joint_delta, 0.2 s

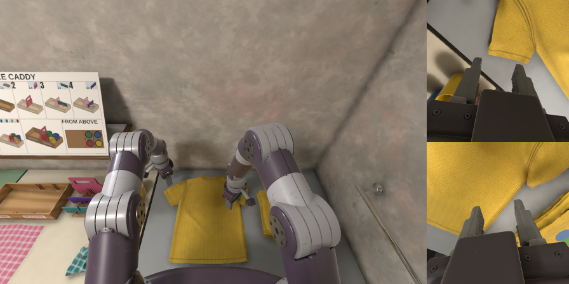R joints -16 44 16 101 -2 19 -29, 435 -85 907, 1 -1 -100, 72 -69 1, 47. L joints 5 61 7 74 0 38 -56, 555 231 900, 1 1 -100, -78 -62 -1, 47. Torso joints 787. Base. Camera 26 1 1667, 72 0 -70, 0 -100 0

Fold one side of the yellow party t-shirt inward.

R458486512525514483564500 L503504503497499494587500 B500500500
